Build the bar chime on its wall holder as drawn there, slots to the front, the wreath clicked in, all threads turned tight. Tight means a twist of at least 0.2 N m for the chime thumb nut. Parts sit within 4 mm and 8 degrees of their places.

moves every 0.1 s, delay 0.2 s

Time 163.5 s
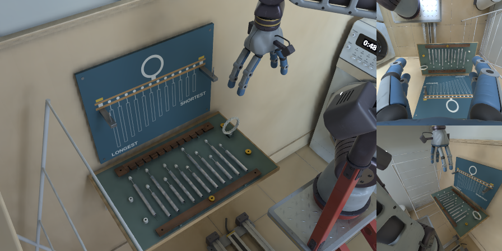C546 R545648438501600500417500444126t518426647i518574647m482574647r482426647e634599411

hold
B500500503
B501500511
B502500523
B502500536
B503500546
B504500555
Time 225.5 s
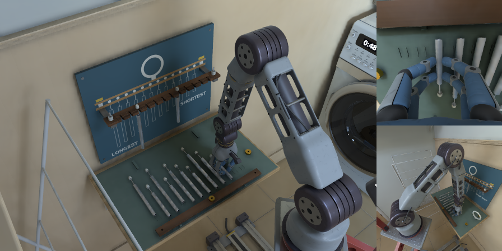C546 R533790474500600500417500444008t519488646i518512646m482512646r482488646e547636451

R497478506505499503500
R494472512511500506500
R492473517516500510500
R491478520520499512500
R491481520522499514500
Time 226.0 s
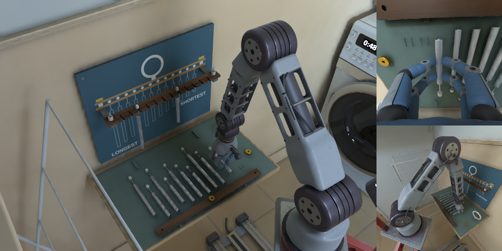C546 R531779478492599514417501444008t519488646i518512646m482512646r482488646e551627444

R491482520522500514500
R491482520522500514500
R490481521522500515500
R491481520522500515500
R491481520521500515500
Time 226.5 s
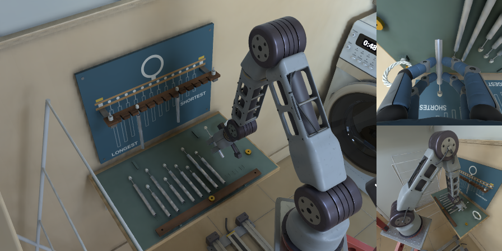C546 R525768491468580551417503444008t519488646i518512646m482512646r482488646e554625443

R492479519521500516500
R492477518522500516500
R492476516522500516500
R493474516521500516500
R493468515521500516500
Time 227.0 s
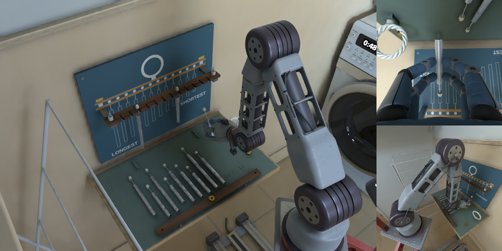C546 R520756501451544575417501445008t519488646i518512646m482512646r482488646e552634452

R492462515520499515500
R491459514517499512500
R492460513514499509500
R493469509510500506500
R496481506506500503500
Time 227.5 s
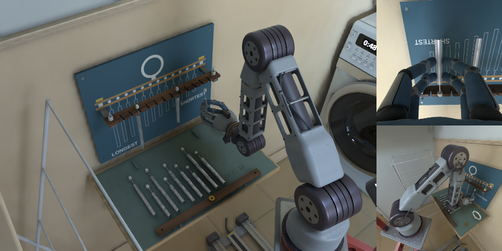C546 R516735509444506583417499444008t519488646i518512646m482512646r482488646e552637455

R497491502
hold
R500500500
hold
hold
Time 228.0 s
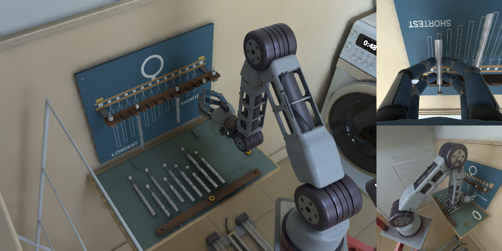C546 R515730510444500583417500444008t519488646i518512646m482512646r482488646e552635454

hold
R497500503501500501500
R494500507
R491500511
R491500512
R492503511
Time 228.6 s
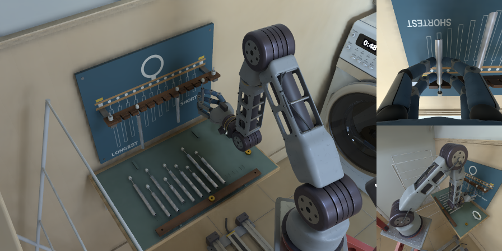C546 R512730514444499583417500444008t519488646i518512646m482512646r482488646e552636454

R495504509
R497506505i500493498r500510496
R499506502
R500504500
hold
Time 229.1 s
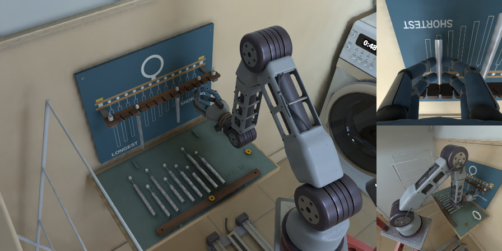C546 R510732517444499583417500444008t519488646i518512646m482512646r482488646e550639456

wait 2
Rt500503499i500497499m500495498r500505498
R501501499t500501500i500499500m500499500r500501500
R504501494t500499500i500501500m500501500r500499500
R508502487500500499500
R511506481496500497500t500499500i500501500m500501500r500499500
R511512478491500494500t500497500i500503500m500504500r500496500
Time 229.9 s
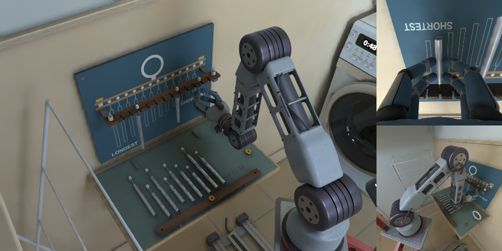C546 R511733515444499583417500444010t519487646i518513646m482513646r482487647e550639456

R508519479484500490500t500497500r500496500
R504526481479500486500t500497500i500503500
R503528481477500484500r500498500
R502529480477500484500m500501500
R503528479476499484500
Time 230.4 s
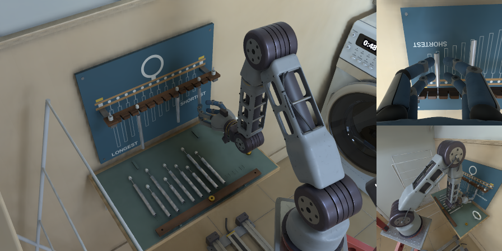C546 R516745503447534578417500444017t519483646i518517646m482517646r482483647e553629447

R504528479476499483500
R504527478476500483500
R503528477476500483500
R505527478476500484500
R505527478476500484500
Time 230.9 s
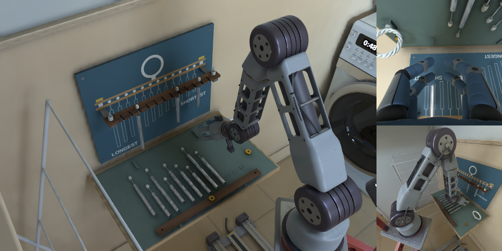C546 R518759492461572557418500443018t519483646i518517646m482517646r482483647e553621438

R505527478476501483500
R504527478476501483500
R503526478476500484500
R504527480478500486500
R504524486485500489500
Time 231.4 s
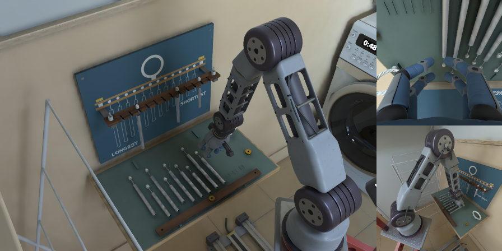C546 R521774479486597520417500444018t519483646i518517646m482517646r482483647e547626440

R502519491491500494500
R501511495496500497500
hold
hold
hold
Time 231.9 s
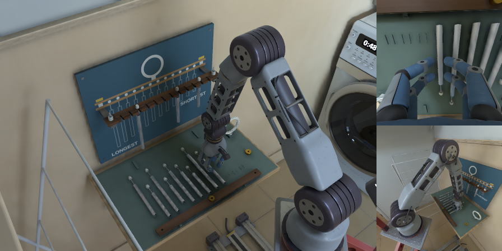C546 R522784473500600500417500444018t519483646i518517646m482517646r482483647e542633445

hold
hold
hold
hold
hold
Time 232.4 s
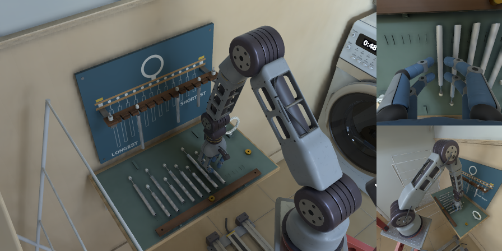C546 R522784473500600500417500444018t519483646i518517646m482517646r482483647e542633445

hold
hold
hold
hold
hold
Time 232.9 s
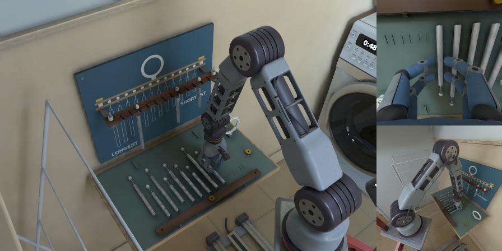C546 R522784473500600500417500444018t519483646i518517646m482517646r482483647e542633445

R500504500
R500508500
R500512500
R500512500
R500511500
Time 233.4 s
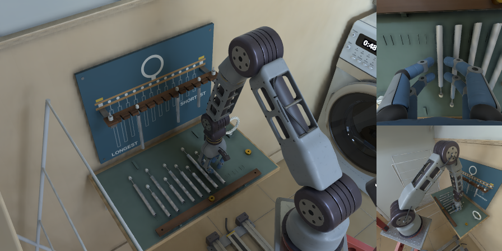C546 R522786473500600500417500444018t519483646i518517646m482517646r482483647e541635447

R500508500
hold
hold
R500503500t500501500i500499500m500499500r500501500
Rt500504500i500496500m500496500r500504500
R500504500
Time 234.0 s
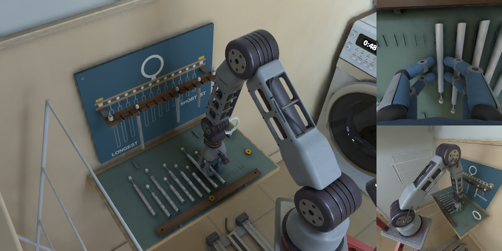C546 R522790473500600500417500444018t519483646i518517646m482517646r482483646e540637448

Rt500504500m500496500r500504500
Rt500504500i500496500m500496500r500504500
Rm500496500r500504500
Rt500499500i500500501m500499500r500501500
R500504499t500503499i500495498m500495498r500505498
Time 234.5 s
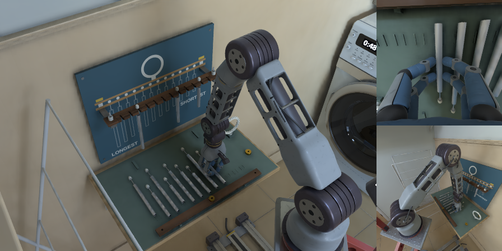C546 R522789473500600500417500444010t519487647i518513646m482513647r482487647e540637448

Rt500506497i500492496m500491496r500509496
R501502499i500492497m500492497
R500496499t500505498r500508497
R499486499501500501500
R493475502506500506500
R486470504513501511500
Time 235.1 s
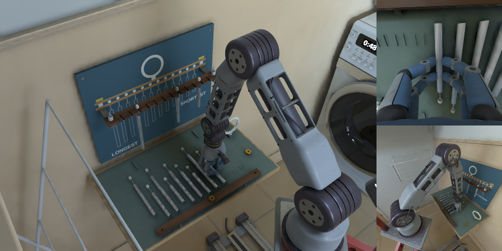C546 R522787473500600500417500444008t519488646i518512646m482512646r482488646e541635447

R482472506518502514500
R480476506521502515500
R479479506522502516500
R479480506523502517500
R480480506524501516500
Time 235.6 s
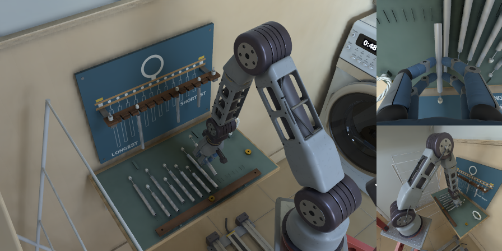C546 R511772478474590536416498446008t519488646i518512646m482512646r482488646e544625436

R479479506525501515500
R478479506525501515500
R479479506525500515500
R479479506525499514500
R479478505526499514500
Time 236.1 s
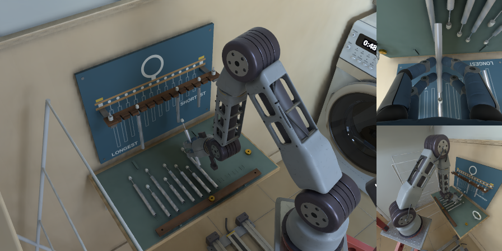C546 R501761481456560567416499446008t519488646i518512646m482512646r482488646e534629434

R477475505526500514500
R475472506525500514500
R473467507521499514500
R472465508516498513500
R477471506511498510500
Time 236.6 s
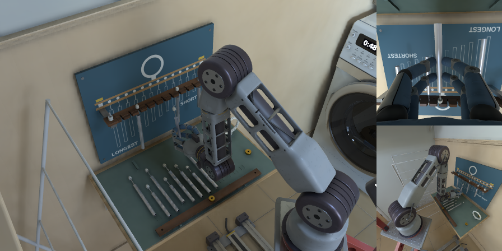C546 R488746485446515583416502445008t519488646i518512646m482512646r482488646e521642434

R485482504506499506500
R493491502503500503500
hold
hold
hold
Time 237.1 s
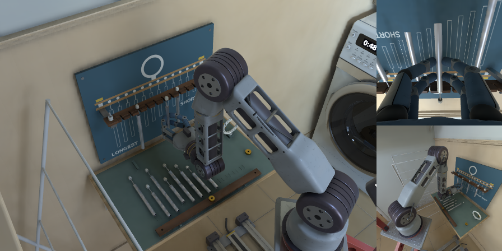C546 R481736487444500583417500444008t519488646i518512646m482512646r482488646e519642433

R497500504
R494500508
R492501511501500500500
R491501512
R492503512
R494504510
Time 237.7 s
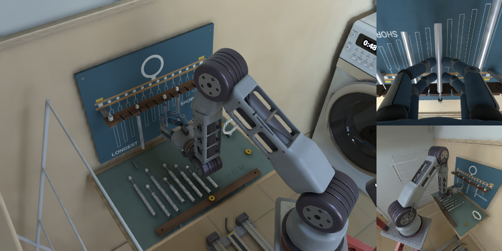C546 R478737490444499583417500444008t519488646i518512646m482512646r482488646e520643434

R496506506
R499506501
hold
R500501500
hold
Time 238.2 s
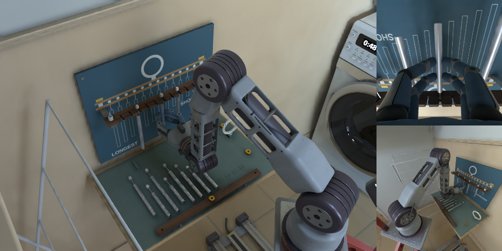C546 R476739494444499583417500444008t519488646i518512646m482512646r482488646e519645436

hold
R500501500t500503499i500495498m500494498r500505498
R501501499t500501499i500498499m500498499r500502499
R504501494t500499500i500501500m500501500r500499500
R509502487499500499500
R515506482494499496500t500499500i500501500m500501500r500499500
R520510481488499492500t500499500i500501500m500502500
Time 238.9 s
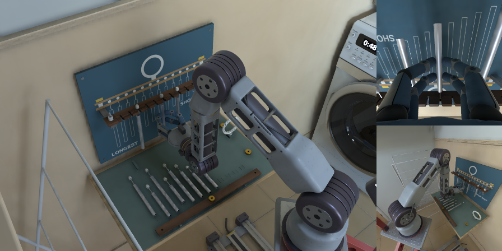C546 R477739492444499583417500444011t519487646i518513646m482513646r482487646e518645435

R521514484482499489500t500497500i500503500m500503500r500497500
R520518488478499487500m500503500r500497500
R520519491476499487500t500498501i500503501
R519520492475500486500t500499501r500498501
R519522492475500486500
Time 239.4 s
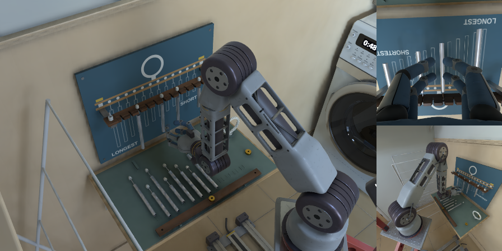C546 R489749483446536576418497443016t519484646i518516646m482516646r482484646e529631431

R518523492476500486500
R519524494476500485500
R518524494476499484500
R517524494476499484500
R517525494477499484500
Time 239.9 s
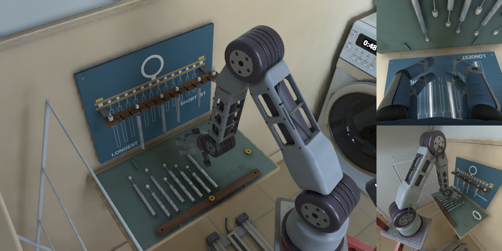C546 R498761479459574554417494445018t519483647i518517647m482517646r482483647e541622429

R516525495477499483500
R515526496478499482500
R515526496479498482500
R514526496481498484500
R509523497487499488500
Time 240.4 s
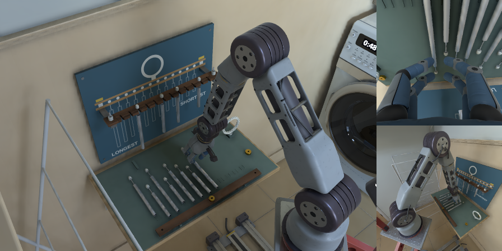C546 R507775475485597518417497445018t519483647i518517647m482517646r482483647e540628437

R506518498492500492500
R503510498
R501504499499500499500
hold
hold
